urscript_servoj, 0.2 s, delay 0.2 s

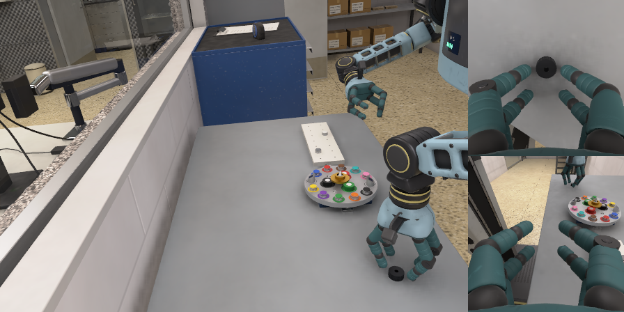R joints -56 51 28 116 130 -86 -18, 215 -250 110, -9 96 -27, 100 9 0, 30, tips 19 -23 131, 19 23 131, -19 23 131, -19 -23 131. L joints 76 75 -109 133 -117 69 24, 308 253 21, 0 0 -100, 77 -64 0, 34, tips 18 25 131, 19 -25 131, -19 -25 131, -19 25 131. Torso joints 657. Base. Camera 540 767 531, 7 -88 -46, -99 -2 -11
servoj([-0.9792, 0.8952, 0.4938, 2.0185, 2.2629, -1.4982, -0.3225]) # right
rq_move(187) # right
set_thumb([0.019, -0.023, 0.131]) # right
set_index([0.019, 0.023, 0.131]) # right
set_middle([-0.019, 0.023, 0.131]) # right
set_ring([-0.019, -0.023, 0.131]) # right
servoj([1.3216, 1.3076, -1.9099, 2.3262, -2.0408, 1.2084, 0.4254]) # left
rq_move(178) # left
set_thumb([0.018, 0.025, 0.131]) # left
set_index([0.019, -0.025, 0.131]) # left
set_middle([-0.019, -0.025, 0.131]) # left
set_ring([-0.019, 0.025, 0.131]) # left
set_torso([0.657])
set_base([0.000, 0.000, 0.0000])

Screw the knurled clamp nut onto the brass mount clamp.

rq_move(188) # right
servoj([1.3082, 1.3000, -1.9156, 2.3135, -2.0551, 1.1936, 0.4281]) # left
rq_move(198) # left
set_thumb([0.018, 0.020, 0.131]) # left
set_index([0.019, -0.020, 0.131]) # left
set_middle([-0.019, -0.020, 0.131]) # left
set_ring([-0.019, 0.020, 0.131]) # left
